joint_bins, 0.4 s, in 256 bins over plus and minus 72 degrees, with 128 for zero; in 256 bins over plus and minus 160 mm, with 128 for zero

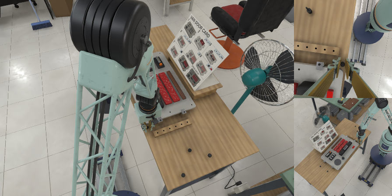R joints 44 26 137 -1 17 137, 398 -353 45, 0 0 -100, 0 100 0, 18. Torso joints 30. Base. Camera -38 -177 1036, 53 -21 -82, -36 -93 0

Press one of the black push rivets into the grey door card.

128 117 123 128 144 128 12 128 128 128 128
